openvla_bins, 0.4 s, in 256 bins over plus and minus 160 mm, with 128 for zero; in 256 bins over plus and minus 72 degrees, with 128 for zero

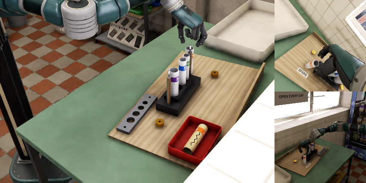R 193 -182 1194, 4 79 61, 93 19 -31, 40, tips 15 19 124, 23 75 126, 6 74 126, -10 41 66, -21 39 59. Base. Camera 748, -5 -79 -61

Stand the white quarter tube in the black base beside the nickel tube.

127 146 141 128 128 128 103 128 128 128 128 127 128 128 127 128 128 128 128 128 128 128 128 128 128
